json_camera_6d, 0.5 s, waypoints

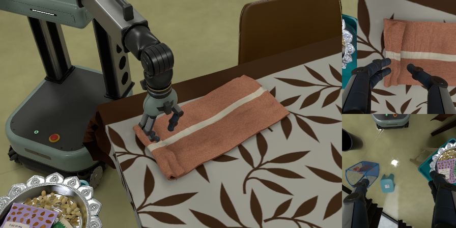R -708 -78 1050, 4 69 73, 92 26 -29, 126, tips 0 -75 146, 12 74 147, -12 74 147. L -22 45 1122, 3 68 73, 85 -40 34, 33, tips 0 26 145, 12 -25 146, -12 -25 146. Camera 1673, -4 -69 -72
{"right": {"position": [-0.708, -0.078, 1.050], "rotation": [0.392, -0.677, 0.622, 0.919, 0.262, -0.295], "gripper": 0.126, "thumb": [0.000, -0.075, 0.146], "index": [0.012, 0.074, 0.147], "middle": [-0.012, 0.074, 0.147]}, "left": {"position": [-0.022, 0.045, 1.122], "rotation": [-0.527, -0.607, 0.595, 0.849, -0.403, 0.340], "gripper": 0.033, "thumb": [0.000, 0.026, 0.145], "index": [0.012, -0.025, 0.146], "middle": [-0.012, -0.025, 0.146]}}

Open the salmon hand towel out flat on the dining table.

{"right": {"position": [-0.708, -0.078, 1.050], "rotation": [0.392, -0.677, 0.622, 0.919, 0.261, -0.295], "gripper": 0.126, "thumb": [0.000, -0.075, 0.146], "index": [0.012, 0.074, 0.147], "middle": [-0.012, 0.074, 0.147]}, "left": {"position": [-0.025, 0.086, 1.158], "rotation": [-0.511, -0.614, 0.601, 0.859, -0.392, 0.330], "gripper": 0.033, "thumb": [0.000, 0.026, 0.145], "index": [0.012, -0.025, 0.146], "middle": [-0.012, -0.024, 0.146]}}
